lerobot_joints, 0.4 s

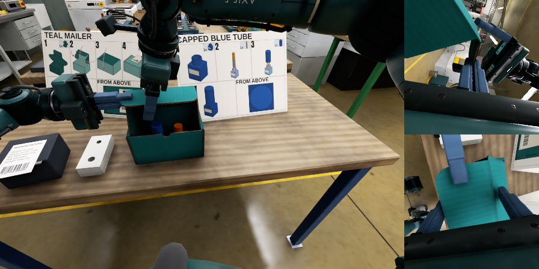R joints 116 13 -98 83 -70 70 -24, 495 57 199, 21 31 -93, 97 3 23, 90. L joints 69 55 -68 95 -15 53 9, 484 100 208, 0 -100 1, 5 1 100, 2. Torso joints 269. Base. Camera 113 -12 406, 75 -11 -65, -14 -99 0
{"right_j1.pos": 116.0, "right_j2.pos": 12.9, "right_j3.pos": -97.9, "right_j4.pos": 83.2, "right_j5.pos": -69.7, "right_j6.pos": 70.3, "right_j7.pos": -24.2, "right_grip.pos": 81, "left_j1.pos": 69.1, "left_j2.pos": 55.0, "left_j3.pos": -68.1, "left_j4.pos": 94.8, "left_j5.pos": -15.1, "left_j6.pos": 53.2, "left_j7.pos": 9.4, "left_grip.pos": 2, "t1.pos": 269.3, "forward.pos": 0.0, "left.pos": 0.0, "turn_left.pos": 0.0}

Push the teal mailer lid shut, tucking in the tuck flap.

{"right_j1.pos": 116.5, "right_j2.pos": 13.2, "right_j3.pos": -97.6, "right_j4.pos": 83.9, "right_j5.pos": -69.5, "right_j6.pos": 70.6, "right_j7.pos": -23.7, "right_grip.pos": 91, "left_j1.pos": 64.6, "left_j2.pos": 54.5, "left_j3.pos": -64.6, "left_j4.pos": 95.0, "left_j5.pos": -17.2, "left_j6.pos": 53.6, "left_j7.pos": -4.1, "left_grip.pos": 0, "t1.pos": 269.3, "forward.pos": 0.0, "left.pos": 0.1, "turn_left.pos": 0.0}
